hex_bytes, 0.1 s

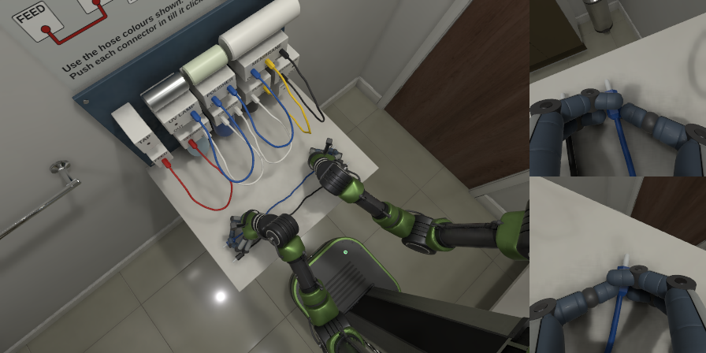R 258 982 389, 42 70 58, 89 -22 -39, 0, tips 0 -7 126, 12 -2 126, -12 15 131. L -95 982 70, -62 69 -36, -28 23 93, 6, tips 0 12 126, 12 -4 126, -12 -19 131. Base. Camera 991, 2 96 29, 100 -2 0

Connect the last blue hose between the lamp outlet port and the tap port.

800800800800800800FFF8008008008008008008008008008047FF80B800800800E608008008008007F480C800800800800800800
